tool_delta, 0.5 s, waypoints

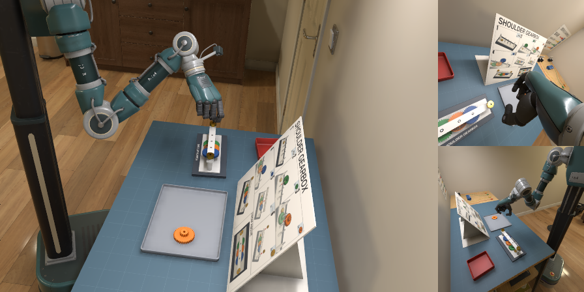R 13 599 1008, 3 100 -2, 58 -4 -81, 19, tips 16 23 106, 17 70 107, 6 43 74, -10 40 66, -21 39 59. Base. Camera 801, 4 57 82, 100 -7 0

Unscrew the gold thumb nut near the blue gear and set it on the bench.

R499499608505498525501t501500500i500502501m500500500r500500500l500500500 B500500500
